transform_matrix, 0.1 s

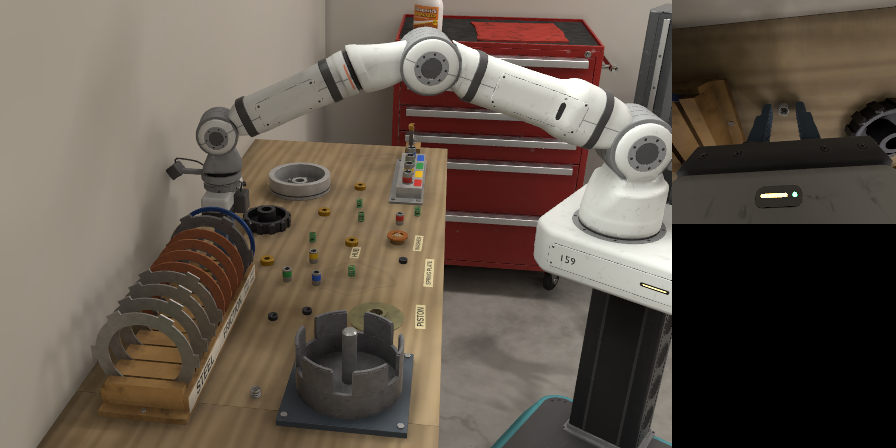R 551 -537 18, 0 0 -100, -84 -54 0, 30. Base. Camera 1360 407 666, -69 -58 -44, -64 76 0
matrix: 0.536 -0.844 0.004 0.551 -0.844 -0.536 -0.002 -0.537 0.004 -0.002 -1.000 0.018; gripper: 0.030
base: 0.000 0.000 0.000

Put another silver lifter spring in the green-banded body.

matrix: 0.536 -0.844 0.004 0.551 -0.844 -0.536 -0.002 -0.537 0.004 -0.002 -1.000 0.019; gripper: 0.000
